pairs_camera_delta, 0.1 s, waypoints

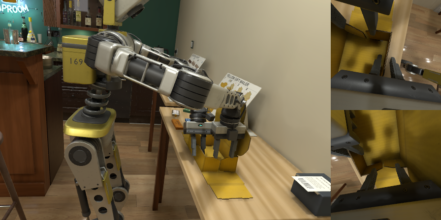R 214 163 863, -8 95 32, 98 1 19, 52. L 129 168 915, -2 99 -16, -98 -5 -18, 24. Base. Camera 480, 11 -94 -32

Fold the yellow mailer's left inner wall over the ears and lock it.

R: position x=-8 y=+14 z=+2 rotation rx=-0.3 ry=-0.6 rz=+1.7 grip=-1 | L: position x=+1 y=-68 z=+23 rotation rx=+0.1 ry=+0.0 rz=+0.0 | base forward=+0 left=+0 turn_left=+0.0
